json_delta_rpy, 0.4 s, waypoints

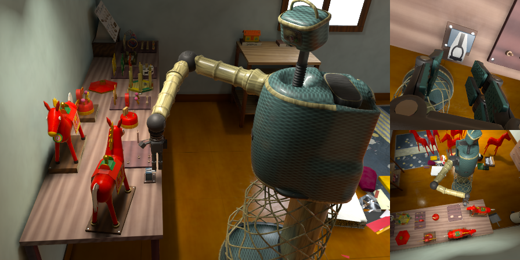R 636 -15 89, 0 -1 -100, 16 -99 1, 50. Base. Camera 408 1312 1153, 3 -84 -54, -100 -7 4

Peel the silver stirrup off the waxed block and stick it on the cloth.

{"arm": {"position": {"x": 0.1, "y": 0.7, "z": -11.9}, "rotation": {"roll": 0.0, "pitch": 0.0, "yaw": 0.2}}}
